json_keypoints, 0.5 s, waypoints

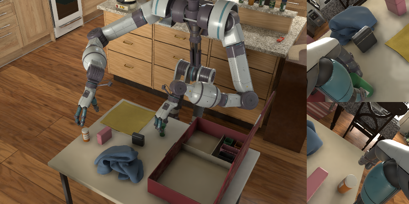R 749 -269 149, 0 0 -100, 100 0 0, 119, tips 21 -14 152, 30 130 154, 6 130 155. L 522 80 66, 0 1 -100, -100 9 0, 26, tips 22 -35 153, 30 -81 155, 5 -81 154. Base. Camera 1819 787 1360, -69 -41 -60, -52 86 1
{"right": {"points": [748.7, -268.9, 269.4, 679.2, -268.9, 149.4, 818.2, -268.9, 149.4], "thumb": [21.3, -13.6, 151.9], "index": [30.0, 129.6, 153.6], "middle": [5.7, 130.3, 154.5]}, "left": {"points": [521.1, 79.1, 186.1, 498.9, 82.3, 66.0, 544.2, 78.0, 66.2], "thumb": [21.7, -35.1, 153.1], "index": [29.9, -80.8, 154.5], "middle": [5.4, -81.3, 154.5]}, "base": [0.0, 0.0, 0.000]}

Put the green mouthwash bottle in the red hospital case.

{"right": {"points": [748.7, -268.9, 269.5, 679.3, -268.9, 149.5, 818.3, -268.9, 149.5]}, "left": {"points": [521.2, 79.1, 189.8, 506.6, 81.5, 69.7, 536.5, 78.7, 69.8], "thumb": [22.8, -48.3, 149.8], "index": [30.0, -72.9, 152.5], "middle": [6.4, -76.3, 152.5]}, "base": [-0.1, 0.1, 0.000]}
